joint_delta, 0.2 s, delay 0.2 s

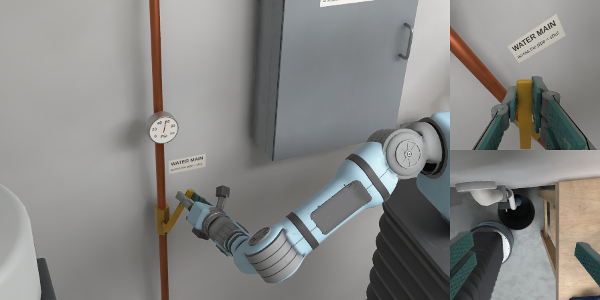R joints 68 21 46 9 -115 -16, 520 -389 1127, 0 0 -100, 0 -100 0, 120. L joints -30 59 94 -81 -24 -69, 415 521 1050, 96 21 -16, 10 -84 -53, 17. Torso joints 489. Camera -871 831 2004, 81 -26 -52, -29 -96 2

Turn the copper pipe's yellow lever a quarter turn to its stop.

R502498495497502500500 L550392485427514274483
